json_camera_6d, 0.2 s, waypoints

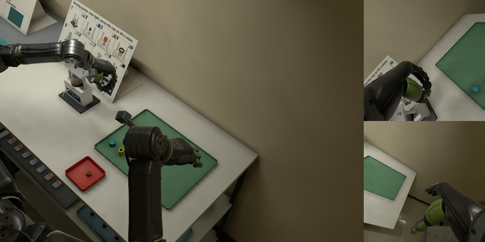R -28 120 960, -11 67 74, 76 -42 50, 96, tips 15 -12 123, 21 106 124, 4 106 125, -13 107 122, -28 104 102. L -289 -130 1453, -11 67 73, -81 37 -46, 19, tips 15 -29 124, 24 -62 125, 6 -63 125, -10 -42 56, -22 -41 51. Base. Camera 2017, 11 -67 -74
{"right": {"position": [-0.028, 0.120, 0.960], "rotation": [-0.645, -0.613, 0.456, 0.755, -0.422, 0.501], "gripper": 0.096, "thumb": [0.015, -0.012, 0.123], "index": [0.021, 0.106, 0.124], "middle": [0.004, 0.106, 0.125], "ring": [-0.013, 0.107, 0.122], "little": [-0.028, 0.104, 0.102]}, "left": {"position": [-0.289, -0.130, 1.453], "rotation": [0.579, 0.643, -0.501, -0.808, 0.371, -0.457], "gripper": 0.019, "thumb": [0.015, -0.029, 0.124], "index": [0.024, -0.062, 0.125], "middle": [0.006, -0.063, 0.125], "ring": [-0.010, -0.042, 0.056], "little": [-0.022, -0.041, 0.051]}, "base": [0.000, 0.000, 0.000]}

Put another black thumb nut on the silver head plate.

{"right": {"position": [-0.028, 0.120, 0.960], "rotation": [-0.645, -0.613, 0.456, 0.755, -0.422, 0.501], "gripper": 0.096, "thumb": [0.015, -0.012, 0.123], "index": [0.021, 0.106, 0.124], "middle": [0.004, 0.106, 0.125], "ring": [-0.013, 0.107, 0.122], "little": [-0.028, 0.104, 0.102]}, "left": {"position": [-0.322, -0.175, 1.452], "rotation": [0.592, 0.637, -0.493, -0.798, 0.381, -0.467], "gripper": 0.004, "thumb": [0.017, -0.042, 0.120], "index": [0.023, -0.054, 0.123], "middle": [0.006, -0.057, 0.123], "ring": [-0.011, -0.042, 0.056], "little": [-0.021, -0.040, 0.052]}, "base": [0.000, 0.000, 0.000]}
